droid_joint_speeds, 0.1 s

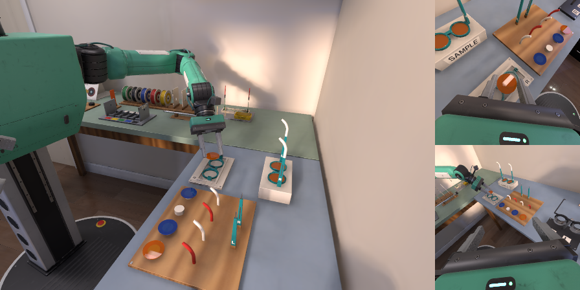R joints 29 49 3 141 -90 82 6, 434 -203 266, 44 73 -53, 84 -55 -5, 110. L joints 79 71 -89 122 -103 44 7, 559 252 76, 45 -47 -76, -72 -69 0, 45. Torso joints 547. Base. Camera 839 -321 456, -37 80 -48, 90 43 2

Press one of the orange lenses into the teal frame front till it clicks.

[0.00, 0.00, 0.00, 0.00, 0.00, 0.00, 0.00, 0.00, -0.12, 0.21, 0.00, -0.12, 0.26, -0.14, -0.46, 0.63, 0.000, 0.000, 0.000, 0.00]
